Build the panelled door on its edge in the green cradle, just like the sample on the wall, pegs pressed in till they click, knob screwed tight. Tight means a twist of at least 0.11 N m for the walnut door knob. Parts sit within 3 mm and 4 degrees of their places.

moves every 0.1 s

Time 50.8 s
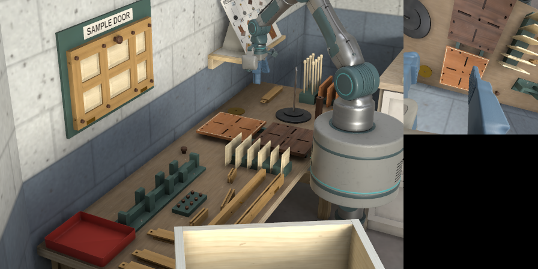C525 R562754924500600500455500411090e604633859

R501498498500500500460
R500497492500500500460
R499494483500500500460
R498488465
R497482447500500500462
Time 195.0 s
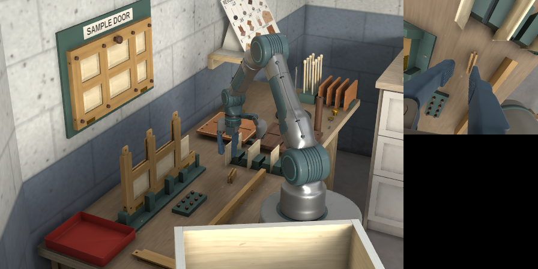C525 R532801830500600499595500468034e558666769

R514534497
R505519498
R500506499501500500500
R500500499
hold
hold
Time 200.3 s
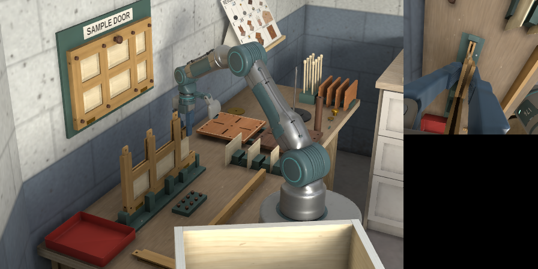C525 R486777836500600501588500452018e540673768

R500507497501500500500
R499505495
R497502493
R497500493
R498500494
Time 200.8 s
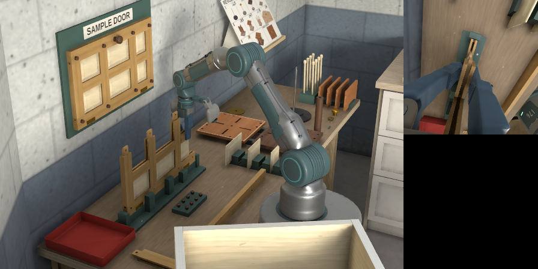C525 R485780834500600501588501452018e539673767

R499500496
hold
hold
hold
R501498499500500500510
hold
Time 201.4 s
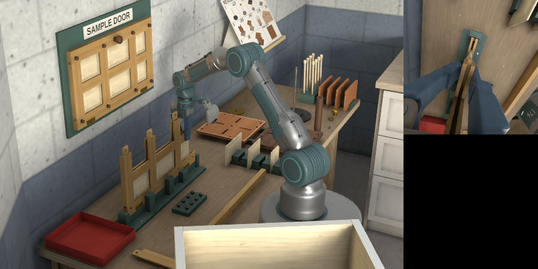C525 R484780834500600501588501452027e538673767

hold
R500499498
hold
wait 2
R502490498
R502480498500500500525
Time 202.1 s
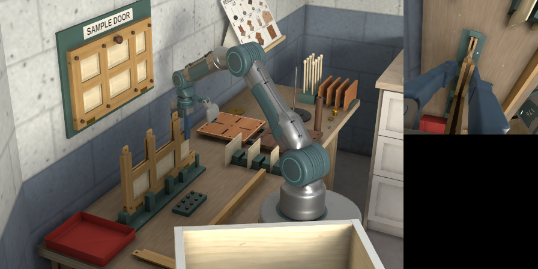C525 R485778833500600501588500452028e539673766

R500465500502499501500
R495453504505498503500
R488443511510495507500
R482437518515491510500
R479436521517490511500
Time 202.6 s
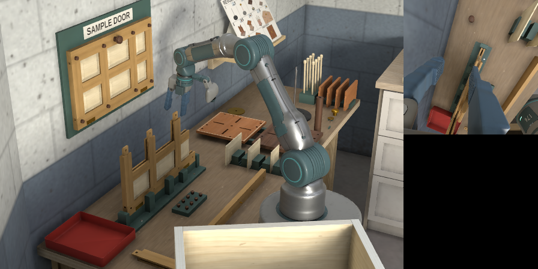C525 R479751839488598517591518462053e545664759

R479438517517490511500
R480447504515489510500
R483459487513487508500
R486475465510485505500
R489489447507483502500
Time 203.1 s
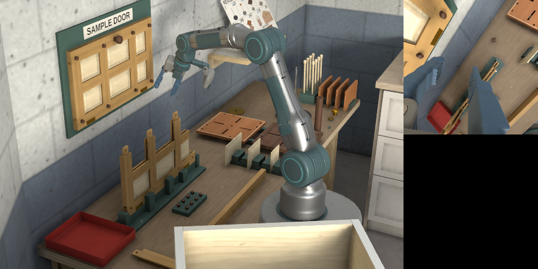C525 R470730833469589533593536491054e552654746

R491498436506482499500
R492503431505482498500
R493508430503482498500
R495513431501482497500
R497520433500483496500
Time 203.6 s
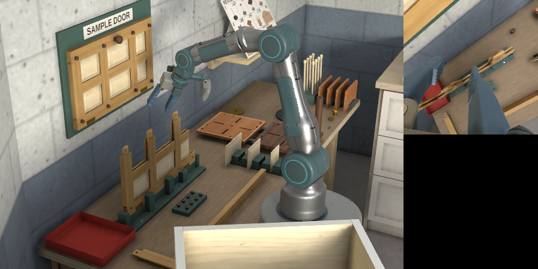C525 R465735798462588528592532524053e561647728

R499524434500484496500
R500527435499484495500
R500529435499484495500
R500531435498484494500
R501532436497485493500
